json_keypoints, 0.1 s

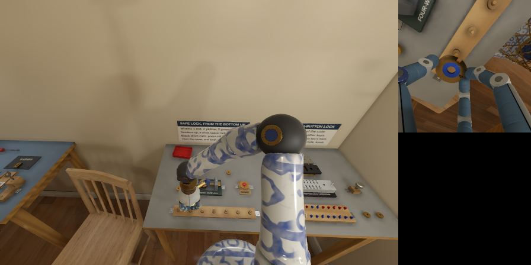R 363 205 94, 0 -1 -100, -99 -11 0, 30, tips 0 -50 146, 8 4 146, -9 4 145. Base. Camera 25 154 804, 77 3 -64, 4 -100 0
{"arm": {"points": [362.6, 206.3, 214.1, 387.5, 208.2, 94.0, 337.8, 202.6, 94.1], "thumb": [0.0, -50.4, 146.3], "index": [7.6, 4.5, 145.8], "middle": [-8.7, 4.4, 145.4]}, "base": [0.0, 0.0, 0.000]}

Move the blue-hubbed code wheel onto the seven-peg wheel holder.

{"arm": {"points": [360.5, 208.1, 191.7, 377.7, 209.3, 71.7, 343.4, 205.4, 71.7], "thumb": [0.0, -38.6, 144.9], "index": [4.2, -4.2, 141.9], "middle": [-5.6, -1.2, 142.6]}}
